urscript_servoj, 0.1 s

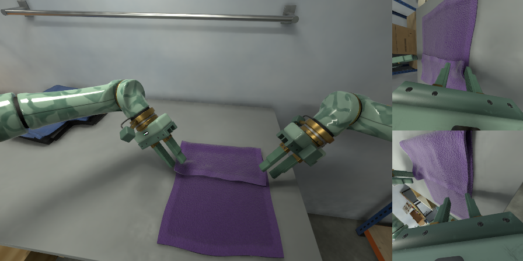R joints 101 43 -96 86 -74 84 -5, 529 -133 873, -27 61 -75, 13 -75 -65, 35. L joints 101 40 -96 86 -75 82 -2, 528 113 870, -27 -60 -75, 13 75 -65, 35. Torso joints 211. Base. Head 8 40. Camera 209 12 1253, 76 11 -64, 14 -99 0
servoj([1.7691, 0.7475, -1.6826, 1.4957, -1.2971, 1.4659, -0.0796]) # right
rq_move(174) # right
servoj([1.7595, 0.7066, -1.6753, 1.5004, -1.3030, 1.4317, -0.0287]) # left
rq_move(174) # left
set_torso([0.211])
set_base([0.000, 0.000, 0.0000])
set_head([0.1410, 0.6978])

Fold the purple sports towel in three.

servoj([1.7961, 0.7769, -1.7107, 1.5045, -1.2776, 1.4778, -0.1079]) # right
servoj([1.7695, 0.7372, -1.6770, 1.5085, -1.3028, 1.4557, -0.0536]) # left
